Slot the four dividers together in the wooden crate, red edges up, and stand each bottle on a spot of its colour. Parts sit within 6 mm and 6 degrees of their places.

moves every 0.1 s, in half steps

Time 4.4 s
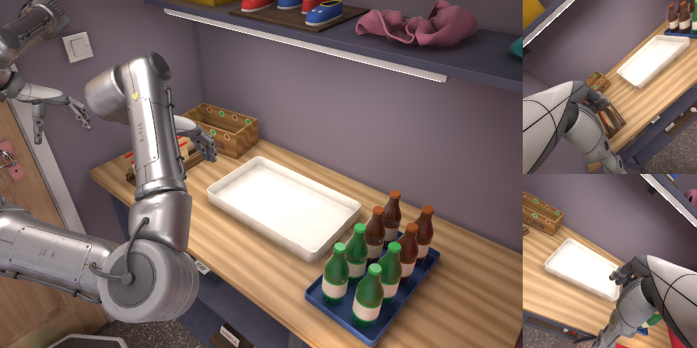C537 R454619421500600500577500564104t509490633i525612635m507613635r489613631e460603329 L368623464500600500423500436104t509510633i525388635m506387635r489387631e344568532

R497498501 L496498500
hold
Lr500511501
R496498500 L497500501r499545493
Li501500500r499563468
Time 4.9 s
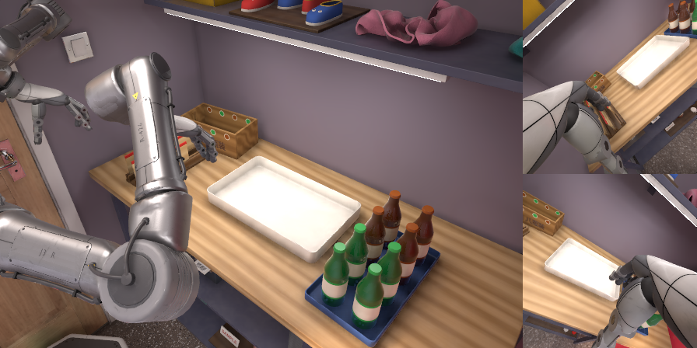C537 R454619421500600500577500564104t509490633i525612635m507613635r489613631e460603329 L368623464500600500423500436104t509510633i525388635m506387635r488404632e344568532

Lr500554443
Lr501525449
hold
hold
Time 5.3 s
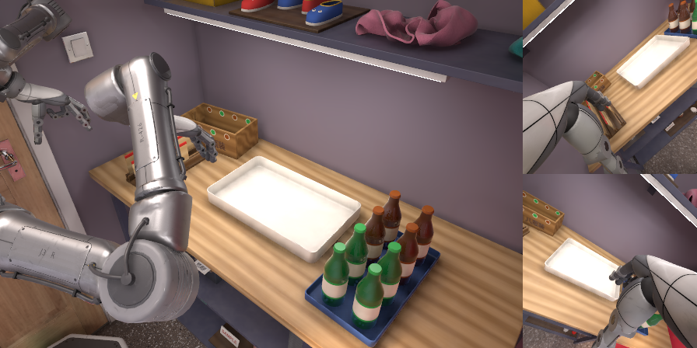C537 R454619421500600500577500564104t509490633i525612635m507613635r489613631e460603329 L368623464500600500423500436104t509510633i526388635m506387635r489457573e344568532

Lr500499498
B501497498
B505490493
B510479486
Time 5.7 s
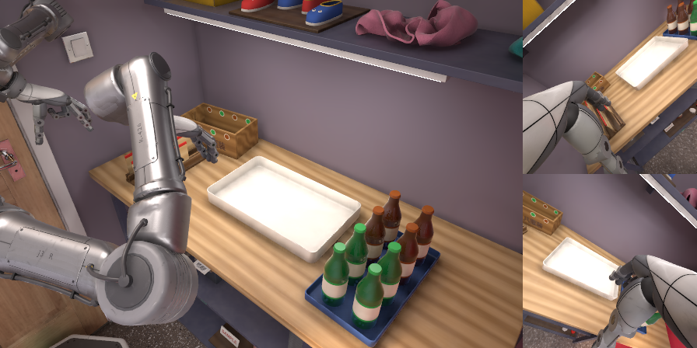C537 R454619419500600500577500563104t509490633i525612635m507613635r489613631e461603327 L369623464500600500423500437104t509510633i526388635m506387635r489456571e347568531

B515468478
B519458471
B523450466
B525444462
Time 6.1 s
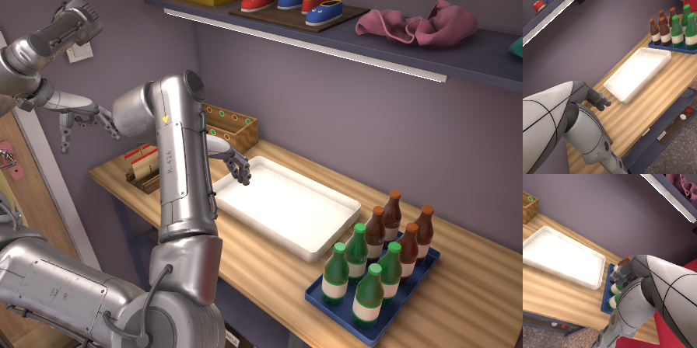C537 R476619397500600500583500556104t509490633i525612635m507613635r489613631e471603309 L394623449500600500417500444104t509510633i526388635m506387635r489456571e373569521

B527439459
B528437457
B528437457
B527438458
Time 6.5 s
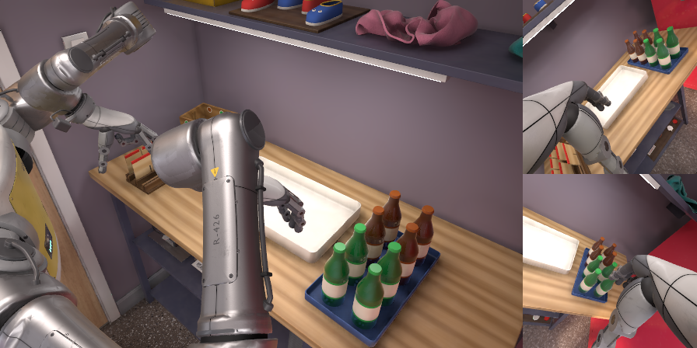C537 R500619364500600500589500546104t509490633i525612635m507613635r489613631e484603278 L425623426500600500411500454104t509510633i526388635m506387635r489456571e412568500

B525442461
B523448465
B520456470
B516466476
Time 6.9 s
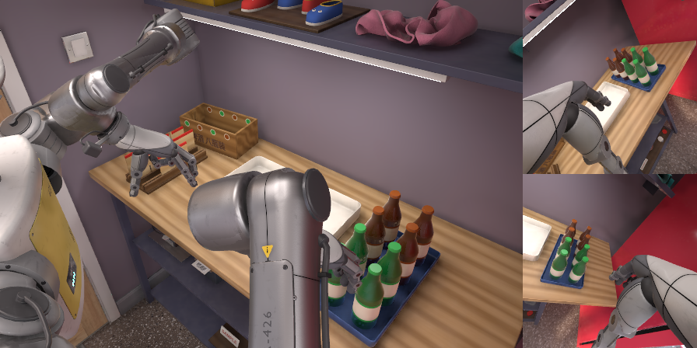C537 R514619339500600500593500538104t509490633i525612635m507613635r489613631e493603250 L446623406500600500407500462104t509510633i526388635m506387635r489456571e443568479

B511476483
B506487490
hold
hold
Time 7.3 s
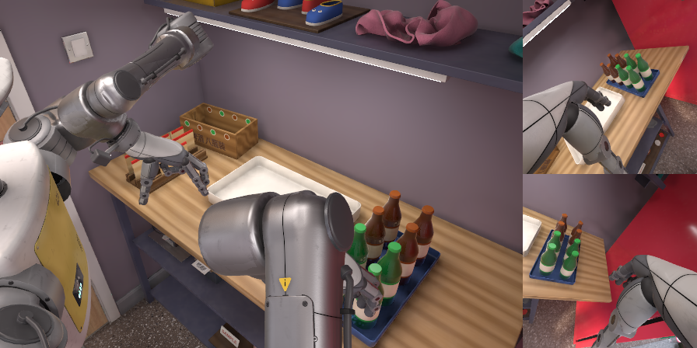C537 R518619330500600500594500535104t509490633i525612635m507613635r489613631e495603242 L452623399500600500406500465104t509510633i526388635m506387635r489456571e452568472

hold
hold
hold
hold
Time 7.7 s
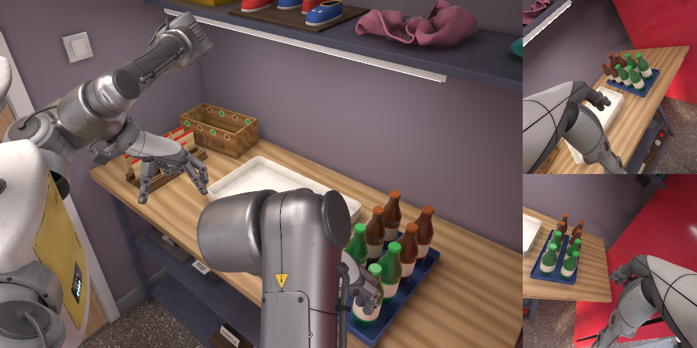C537 R518619330500600500594500535104t509490633i525612635m507613635r489613631e494603242 L452623400500600500406500465104t509510633i526388635m506387635r489456571e453568472

hold
hold
hold
hold
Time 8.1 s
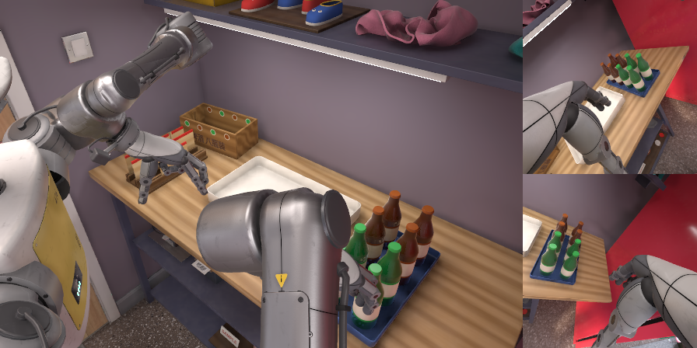C537 R518619330500600500594500535104t509490633i525612635m507613635r489613631e494603242 L452623400500600500406500465104t509510633i526388635m506387635r489456571e453568472

E502499
E518495
E547486
E582476
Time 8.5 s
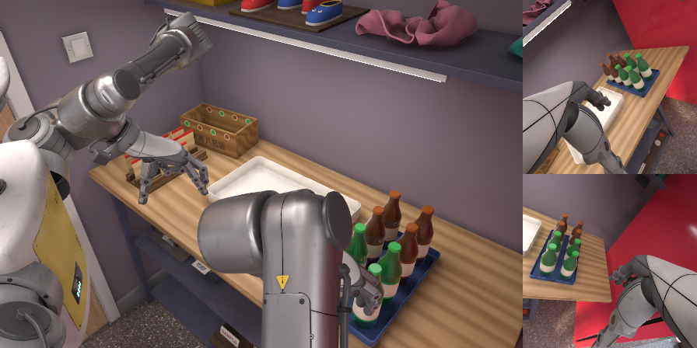C537 R519619330500600500594500535104t509490633i525612635m507613635r489613631e494603242 L452623400500600500406500465104t509510633i526388635m506387635r489456571e453568472

E610468
E625464
E621465
E600471
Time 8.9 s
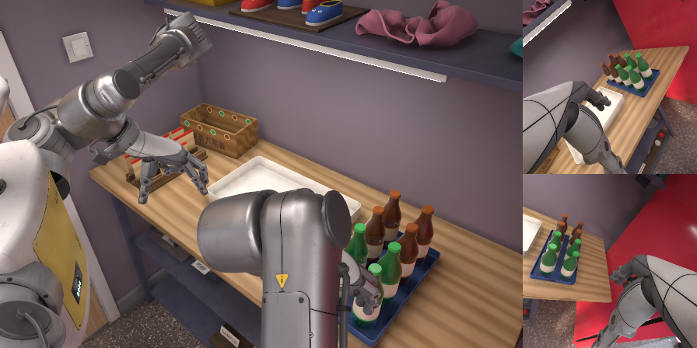C537 R518619330500600500594500535104t509490633i525612635m507613635r489613631e494603242 L452623400500600500406500465104t509510633i526388635m506387635r489456571e453568472

E565481
hold
hold
hold
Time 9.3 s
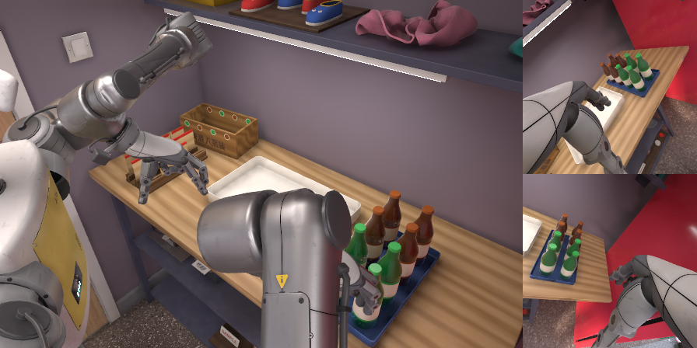C537 R518619330500600500594500535104t509490633i525612635m507613635r489613631e494603242 L452623400500600500406500465104t509510633i526388635m506387635r489456571e453568472

hold
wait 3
L496500501498498501500
L492504503493494505500
L488510503487488509500e487516523
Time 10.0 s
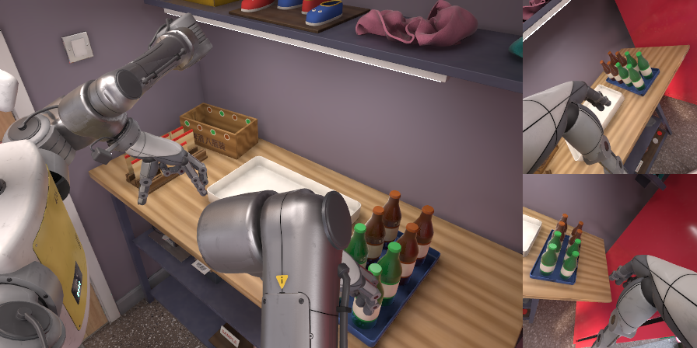C537 R518619330500600500594500535104t509490633i525612635m507613635r489613631e494603242 L451624400498600497407497463104t509510633i526388635m506387635r489456571e452569472

L482516502479480512500e482516530
L478520503474470518500e476520539
L472524502465460524500e468532546
L468524500460450530500e459536557
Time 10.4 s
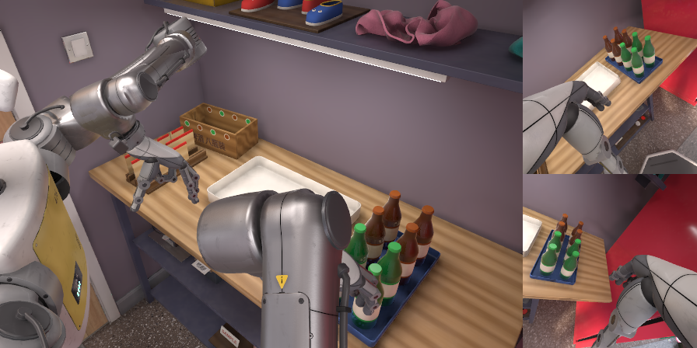C537 R518619330500600500594500535104t509490633i525612635m507613635r489613631e494603242 L448628399489597479417479448104t509510633i526388635m506387635r489456571e448573479

L464522498454438536500e450538561
L462520494451426541500e442542567
L466514492448414548500e430544567
L469508490445404555500e417546569
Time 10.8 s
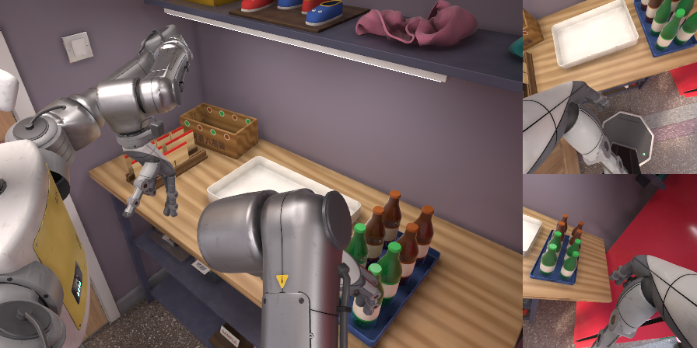C537 R518619330500600500594500535104t509490633i525612635m507613635r489613631e494603242 L440631395486575435471435430104t509510633i526388635m506387635r489456571e437580492

L479500490447392561500e408544568
L491492494448380569500e399544565
L506486501449372578500e387538558
L522484511449362588500
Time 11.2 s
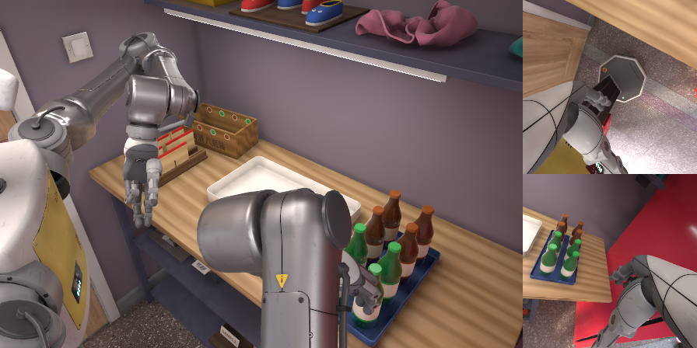C537 R518619330500600500594500535104t509490633i525612635m507613635r489613631e494603241 L441629394524548416558423473104t509510633i526388635m506387635r489456571e417588504

L537486526450356597500
L551492543451354602500
L564500565448352608500
L570510588446350612500
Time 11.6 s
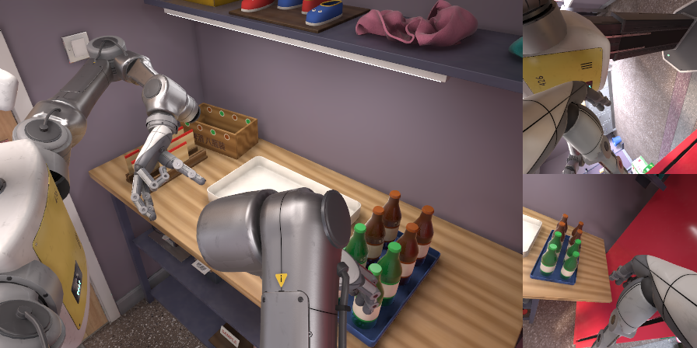C537 R518619330500600500594500535104t509490633i525612635m507613635r489613631e494603241 L454628405562559447571488570104t509510633i526388635m506387635r489456571e391591511

L571524614442348613500
L562538637439348610500
L549550660438348603500
L531560680436346595500
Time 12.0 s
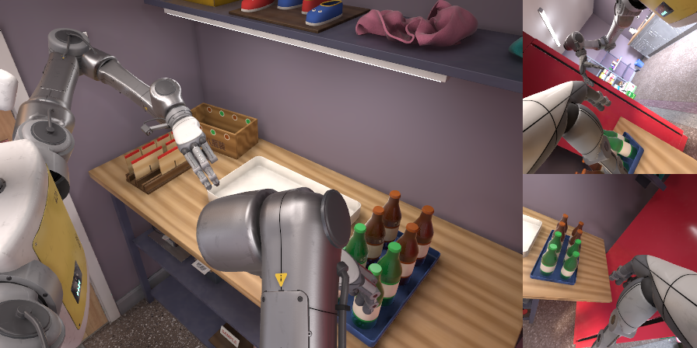C537 R518619330500600500594500535104t509490633i525612635m507613635r489613631e494603242 L465636431546585474475540588104t509510633i526388635m506387635r489456571e365586509

L506568697438346583500
L477574707442346571500
L447572713447350561500
L418566709455354548500e441434449
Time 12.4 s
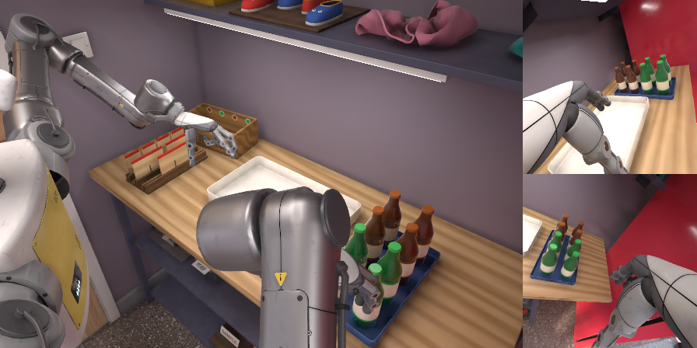C537 R518619330500600500594500535104t509490633i525612635m507613635r489613631e494603242 L459653478523593470403519482104t509510633i526388635m506387635r489456571e347574500

L392556700466360538500e454434447
L374542684476368529500e465436449
L359530662485378520500e473438450
L354516641494388516500e484444455
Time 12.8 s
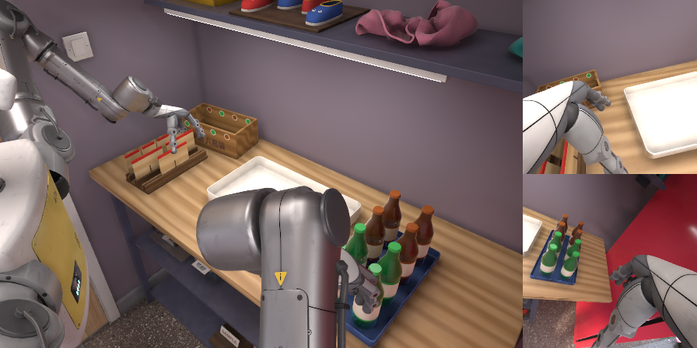C537 R518619330500600500594500535104t509490633i525612635m507613635r489613631e494603242 L434661515531592478455494411104t509510633i526388635m506387635r489456571e338561489

L358504619499402513500e492450460
L369494595504416509500e498456465
L384490575507432507500e501464470
L404488554506446505500e503472476
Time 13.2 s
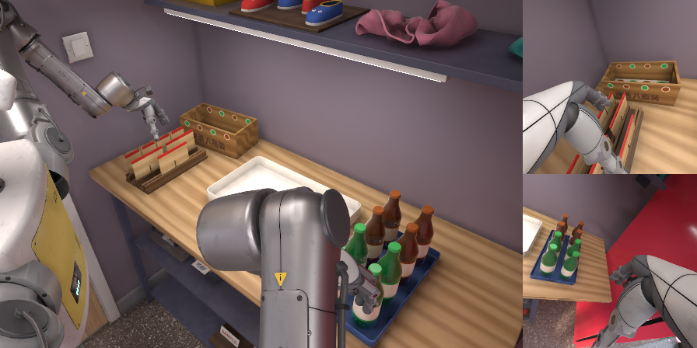C537 R518619330500600500594500535104t509490633i525612635m507613635r489613631e494603242 L408660534533594498510494401104t509510633i526388635m506387635r489456571e336552481

L428488537505460504500e503480483
L456490521504476502500e504488492
L478496507504490502500
hold
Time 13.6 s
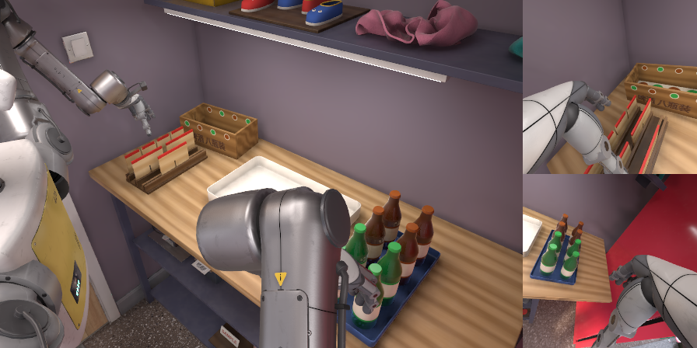C537 R518619330500600500594500535104t509490633i525612635m507613635r489613631e494603242 L400659539532595505525497403104t509510633i526388635m506387635r489456571e337549478

hold
L501498497500500500500
Lt500497501i500501501m500501500
L497498499500498500500t501494501i500505501m500504500
L496500501499496503500t501491501i500508501m500508500
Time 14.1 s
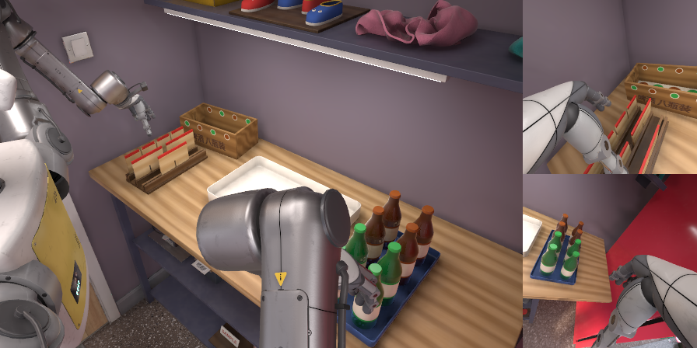C537 R518619330500600500594500535104t509490633i525612635m507613635r489613631e494603242 L400659539532595505525497403102t509507634i526390636m506389635r489456571e337549478

L495504503498492504500t502490500i500509500m500510500
L495506506499490506500t502491499m500511500
L493506507497486507500t501491500m500511500
L491508508497484509500t501491500i500503499m500511500
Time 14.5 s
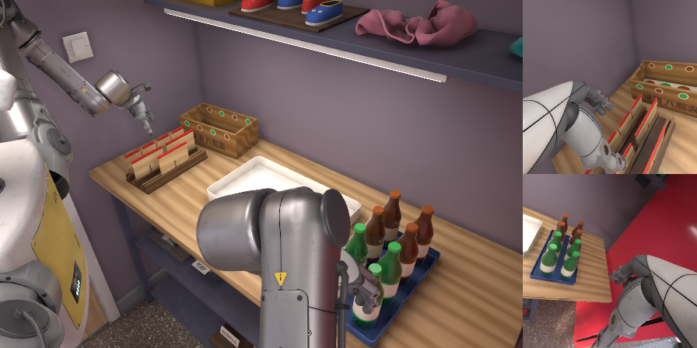C537 R518619330500600500594500535104t509490633i525612635m507613635r489613631e494603242 L399660540529596506531497405080t511496634i526400636m506400635r489456571e339549480

L492510510497482509500t502490500i500507499m500511500
L491510511498482508500t502490500i500510500m500511500
L490510510497482509500t502490500i500510500m500511500
L491510508497482509500t502491500i500510500m500511500
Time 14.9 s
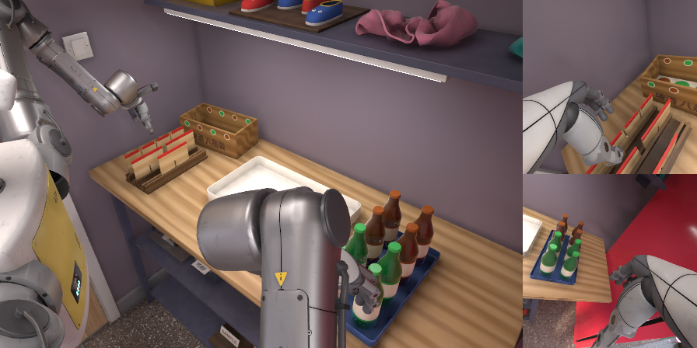C537 R518619330500600500594500535104t509490633i525612635m507613635r489613631e494603242 L398662543522597507543497410057t513484634i526408636m506414635r489456571e343551484

L493512507497482509500t501491500i500511500m500511500
L496514505497482509500t501491500i500511500m500510500
L496514505497482509500t501491500i500511500m500505500
L495514503497482509500t501492500i500511500m500505500
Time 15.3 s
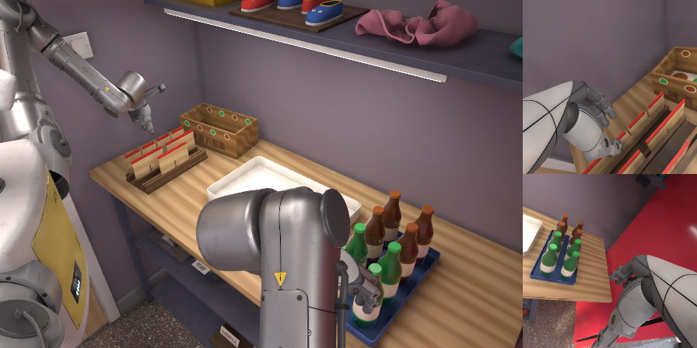C537 R518619330500600500594500535104t509490633i525612635m507613635r489613631e494603242 L396666544514599506556498417030t515472634i526424636m506428635r489456571e345556489

L495516503497482509500t500500499i500502500m500502500
L497516502497482509500t501490497i499506498m500509497r500500498
L498516504497482509500t500500501i500503500m501502500r501500500
L498516504498482508500t500500501i500504500r500500501
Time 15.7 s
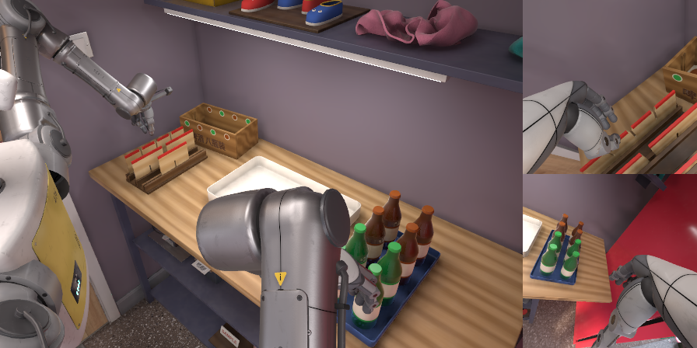C537 R518619330500600500594500535104t509490633i525612635m507613635r489613631e494603242 L395669545506600505566500425015t516465633i525431635m507435634r489456570e347562494

L498516504498482508500t499502501i500499501m500499501
L498514504498484508500t501486496i499507498m499506498r500500498
L497514502498486508500t500499500i500501500m500499500r500501500
L498512501497488507500i501500500
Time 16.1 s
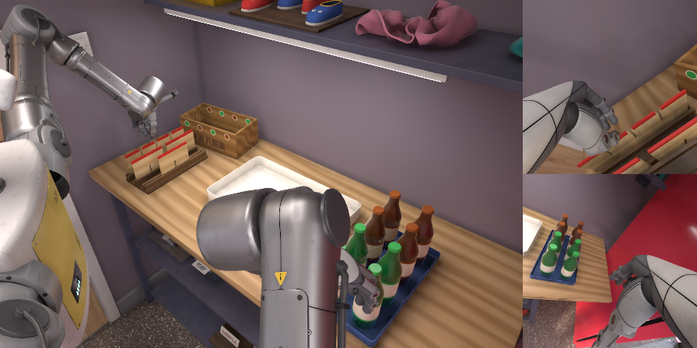C537 R518619330500600500594500535104t509490633i525612635m507613635r489613631e494603242 L395673546501600504574502432009t517461632i525435635m506436634r489456570e348570499

L497508499499490506500i501497501r500500501
L497506499498492504500
L497502499499496503500
hold
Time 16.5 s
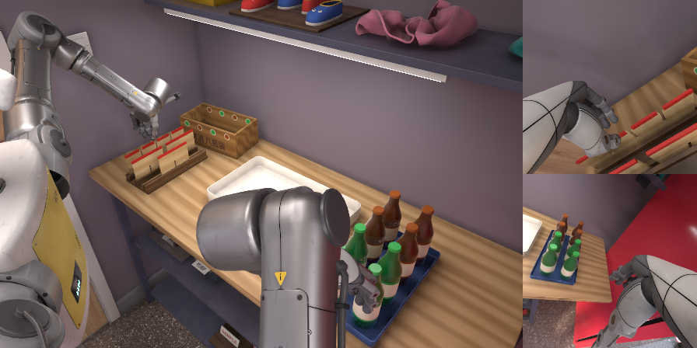C537 R518619330500600500594500535104t509490633i525612635m507613635r489613631e494603242 L395675547497600502578504438018t516466634i526432635m507432635r489457571e349574501

hold
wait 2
L498496497
L497494495
hold
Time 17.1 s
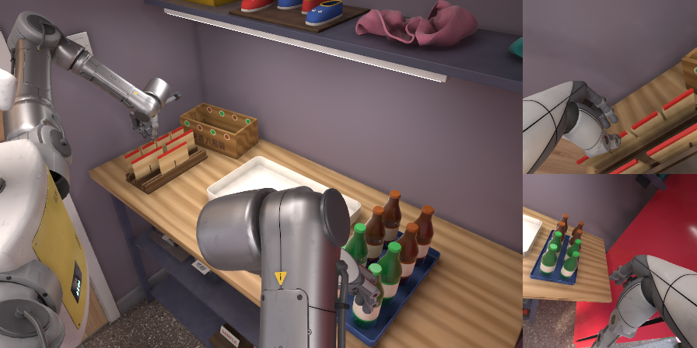C537 R518619330500600500594500535104t509490633i525612635m507613635r489613631e494603242 L394674547497600503578504438018t516466634i526432635m507432635r489457571e349573500

hold
hold
L501514502
L503528505500502500500
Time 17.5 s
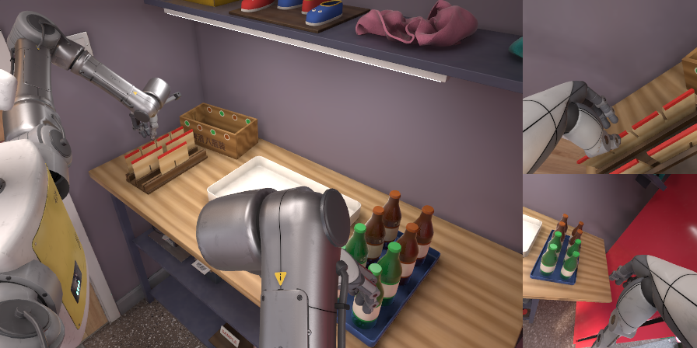C537 R518619330500600500594500535104t509490633i525612635m507613635r489613631e494603242 L394675547497600503578504438018t516466634i526432635m507432635r489457571e349574501

L503542505
L501546502t500499500i500502500m500501500
L499542498t501496500i500505500m500505500
L498532497
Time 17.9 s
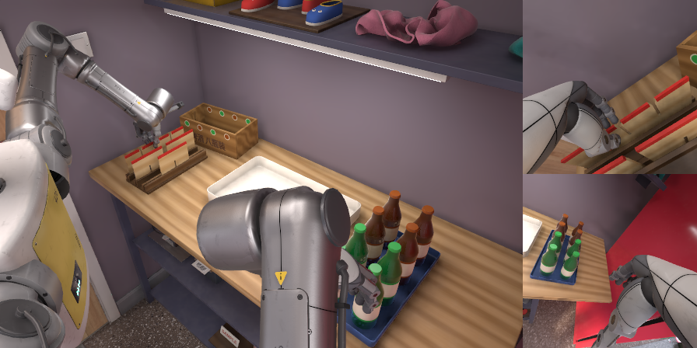C537 R518619330500600500594500535104t509490633i525612635m507613635r489613631e494603242 L395684548496600502577504437015t516465634i526434635m507433635r489457571e351581504

L498518497t501496500i500505500m500505500
Lt501497500i500505500m500505500
Lt500497500i500505500m500505500
Lt500497500i500506500m500505500
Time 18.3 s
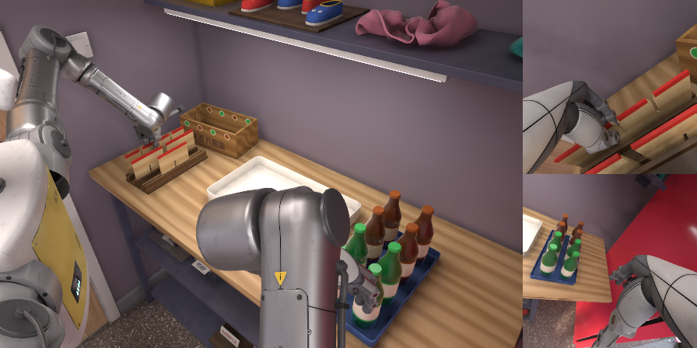C537 R518619330500600500594500535104t509490633i525612635m507613635r489613631e494603242 L395687548496600502577504437004t517461634i526441636m507440635r489457571e351583504

Lt501497500m500505500
Lt500498499i499502499m500501499
Lt501490497i498504498m499504498r500500498
Lt502482493i498507496m499506495r500500497
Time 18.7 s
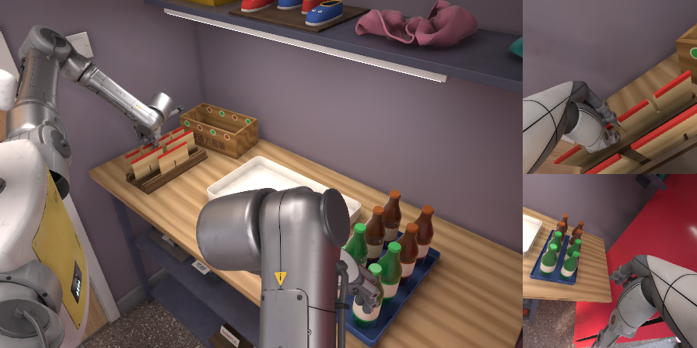C537 R518619330500600500594500535104t509490633i525612635m507613635r489613631e494603242 L395687548497600502577504437001t517460634i526443636m507443635r489456571e351583504

Lt502481493i498509496m499508496r500500497
Lt502482493i498510496m499509496r500500497
L499494498t501482493r500500497
L499474498t501482493r500500497
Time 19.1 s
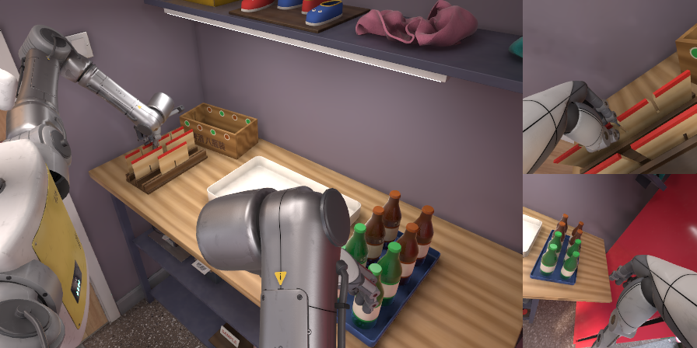C537 R518619330500600500594500535104t509490633i525612635m507613635r489613631e494603242 L395687548496600502577504437000t517458634i526443635m506443635r489456567e351583504

L501450497t501482493r500499497
L499420496t501482493r500499497
L499402498t501482493r500499497
L501390509500506500500t501482493r500499497
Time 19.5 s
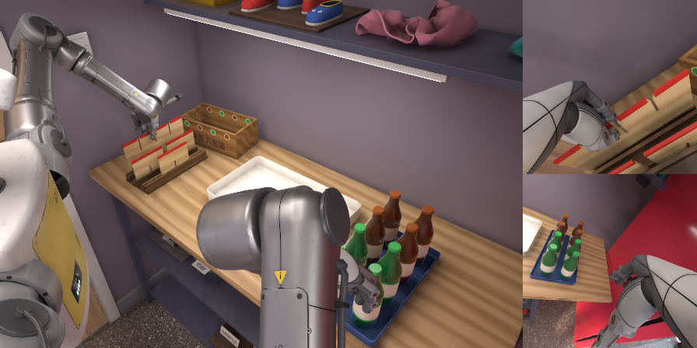C537 R518619330500600500594500535104t509490633i525612635m507613635r489613631e494603242 L395673548497600503577504437000t517458634i526443635m506443635r489455563e349573500

L503396522500512500500t501482493
L509416545500522500500t501482493r500499499
L513444561500532500500t501482493r500499499
L515470572500538500500t501482493
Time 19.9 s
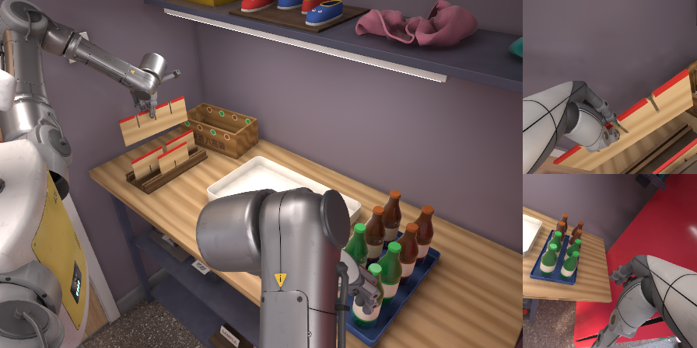C537 R518619330500600500594500535104t509490633i525612635m507613635r489613631e494603242 L397656556497600503567504426000t517458634i526443635m506443635r489454561e347564495

L516486576500538500500t501482493
L517496574502538499500t501482493
L518500572502538499500t500482493
L520498569502538499500t500482493
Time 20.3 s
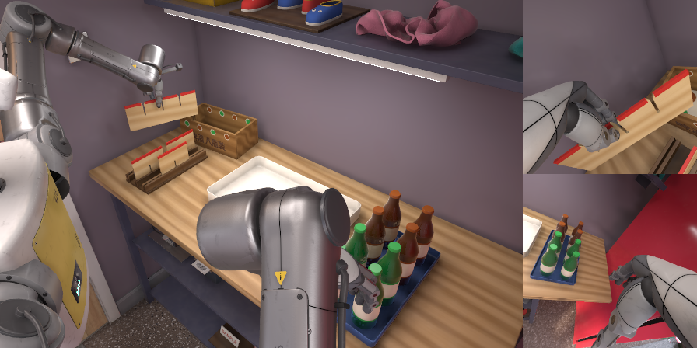C537 R518619330500600500594500535104t509490633i525612635m507613635r489613631e494603242 L401654572498600503545504411000t517458634i526443635m506443635r489454560e348567497

L526498562502538499500t500482493
L531498556503540498500t500482493
L535500551503540498500t500482493
L541500542502538499500t500482493
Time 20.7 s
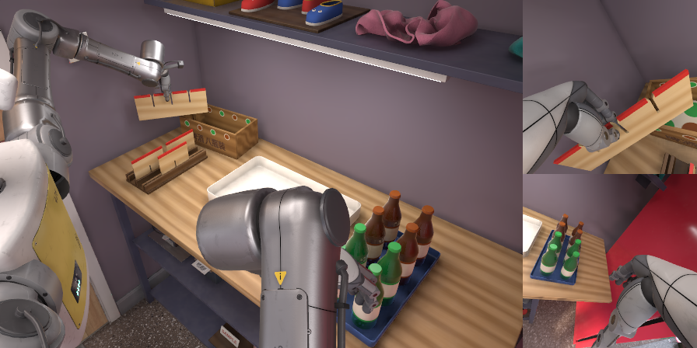C537 R518619330500600500594500535104t509490633i525612635m507613635r489613631e494603242 L407654584499600503519504402000t517458634i526443635m506443635r489454560e349573500

L548500535502538499500t500482493
L559498525502538499500t500482493
L566498518502538499500t500482493
L573500511502538499500t500482493
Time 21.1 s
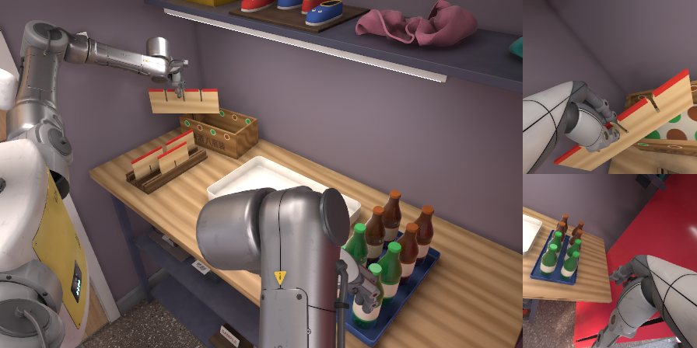C537 R518619330500600500594500535104t509490633i525612635m507613635r489613631e494603242 L417654590499600503495503400000t517458634i526443635m506443635r489454560e353581504

L577500506501538497500t500482493
L575500504501538497500t500482493
L575500504502538499500t500482493
L574502505502538499500t499482493
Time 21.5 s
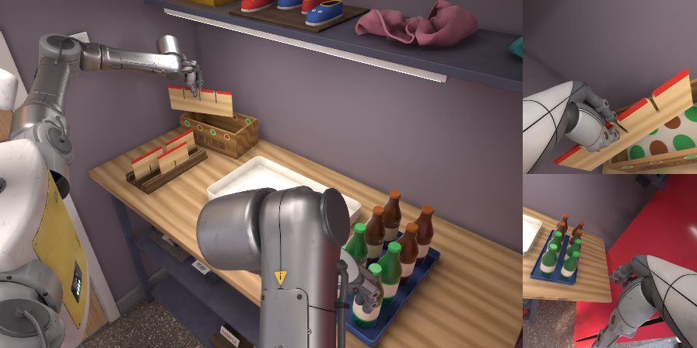C537 R518619330500600500594500535104t509490633i525612635m507613635r489613631e494603242 L435655592501600503465503406000t517458634i526443635m506443635r489454560e358590508

L568504504502536499500t499482493
L554504502502528499500t499482493
L539502500502520499500t499482493
L518498498t499482493
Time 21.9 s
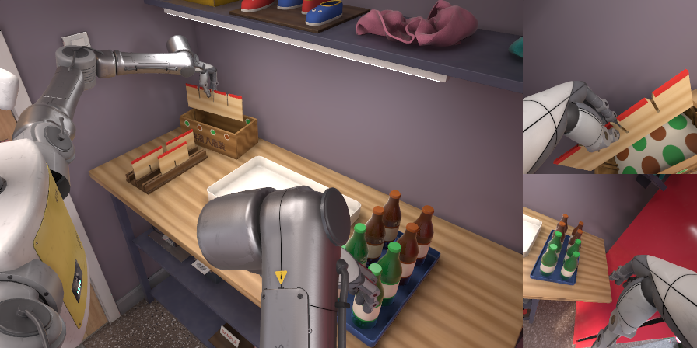C537 R518619331500600500594500535104t509490633i525612635m507613635r489613631e494603242 L447656594502600503447504415000t517458634i526443635m506443635r489454560e366598511

Lt499482493
L498496497t499482493
Lt499482493i497510496m500508496
Lt499482493
